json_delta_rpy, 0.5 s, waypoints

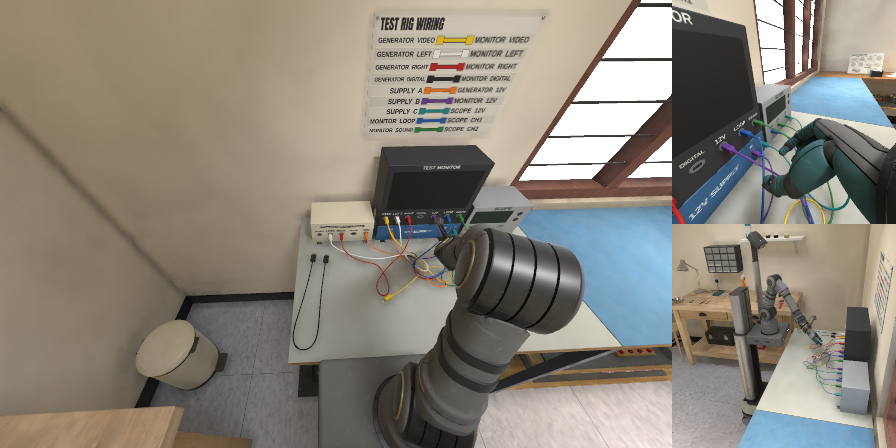R 486 -230 174, 73 6 -68, 8 -100 0, 20, tips 13 17 104, 13 62 105, 5 36 62. Base. Head -3 45. Camera 21 156 718, 71 -4 -71, -5 -100 0

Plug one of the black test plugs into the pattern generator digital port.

{"arm": {"position": {"x": -0.4, "y": -1.9, "z": -0.3}, "thumb": {"thumb_x": -0.1, "thumb_y": -0.2, "thumb_z": 0.0}, "index": {"index_x": -0.1, "index_y": -0.1, "index_z": -0.1}, "middle": {"middle_x": 0.0, "middle_y": 0.1, "middle_z": 0.2}}, "base": {"forward": -1.5, "left": 33.3, "turn_left": 0.0}, "head": {"pan": -0.1, "tilt": 0.0}}
